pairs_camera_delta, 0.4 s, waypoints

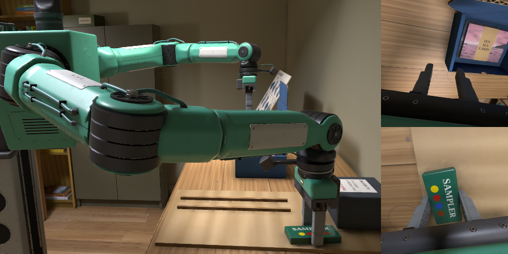R 245 209 725, 4 97 22, 0 -22 97, 49. L 214 -61 1321, 1 100 4, -13 5 -99, 40. Base. Camera 392, -3 -98 -21

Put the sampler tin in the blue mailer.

R: position x=+0 y=-16 z=-3 rotation rx=-0.1 ry=+0.0 rz=+0.0 grip=-10 | L: position x=+0 y=+0 z=+0 | base forward=+0 left=+0 turn_left=+0.0
